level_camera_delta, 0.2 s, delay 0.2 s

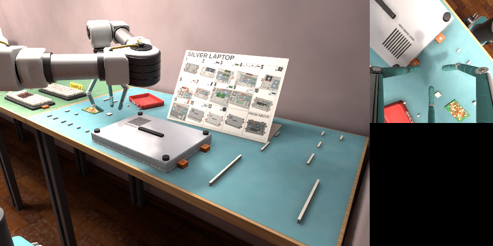R -291 356 993, 6 100 -5, -94 7 34, 64, tips 0 -39 189, 34 19 189, -33 19 189. Base. Camera 418, 0 39 92, 100 1 0

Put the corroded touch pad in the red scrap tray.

R432501586500523496499i500500500m501499499 B500500500
